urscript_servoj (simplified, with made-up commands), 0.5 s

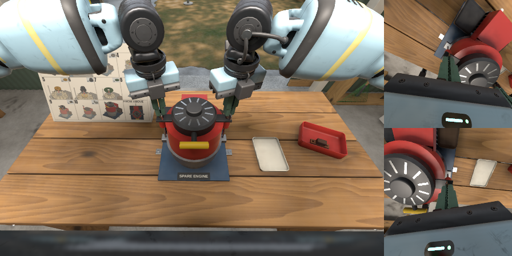R joints 119 27 -85 99 -86 96 -127, 491 -98 226, 0 -1 -100, 33 -94 1, 3. L joints 124 26 -93 97 99 -90 91, 493 88 223, 0 0 -100, 33 -94 0, 3. Torso joints 424. Base. Head 0 52. Camera 180 0 546, 62 0 -79, 0 -100 0
right: servoj([2.0713, 0.4754, -1.4909, 1.7219, -1.4963, 1.6787, -2.2251])
right: rq_move(247)
left: servoj([2.1628, 0.4505, -1.6173, 1.6991, 1.7199, -1.5722, 1.5852])
left: rq_move(248)
set_torso([0.424])
set_base([0.000, 0.000, 0.0000])
set_head([0.0020, 0.9059])

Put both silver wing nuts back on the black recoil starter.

right: servoj([2.0818, 0.4776, -1.5160, 1.7249, -1.4885, 1.6570, -2.0331])
right: rq_move(254)
left: servoj([2.1589, 0.4489, -1.6157, 1.7024, 1.7150, -1.5723, 1.3902])
left: rq_move(255)
set_base([0.000, 0.000, -0.0001])
